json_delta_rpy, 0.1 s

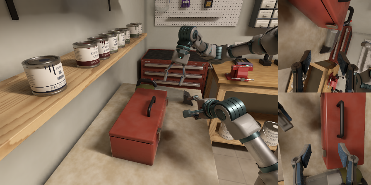R 472 -198 255, 24 33 -91, 97 -10 21, 60. L 384 -113 172, 35 -79 -50, 21 -46 87, 60. Camera 510 508 570, 15 -87 -48, -99 -16 -2

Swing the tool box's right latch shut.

{"done": true}
